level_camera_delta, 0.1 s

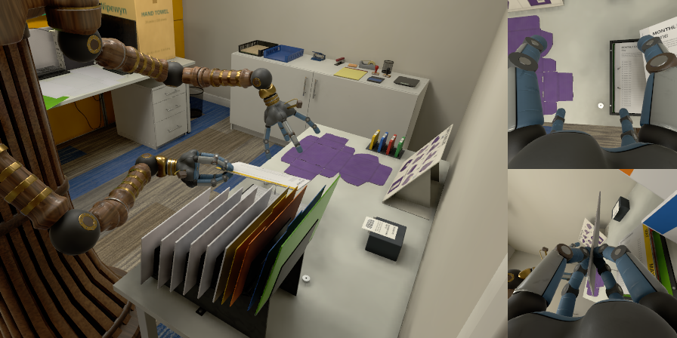R -49 662 1048, 100 1 -1, -1 91 42, 3, tips 0 -12 177, 12 1 178, 2 11 178, -10 -1 177. L 194 659 1277, 50 85 -19, 11 -28 -95, 195, tips 0 110 179, 110 0 179, 0 -110 179, -110 0 179. Base. Camera 896, 3 53 85, 100 -6 0

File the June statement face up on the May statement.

R510548520510510497497t501524483i467495475m496467475r527508480 L500500500t500500500i500500500m500500500r500500500 B500500500
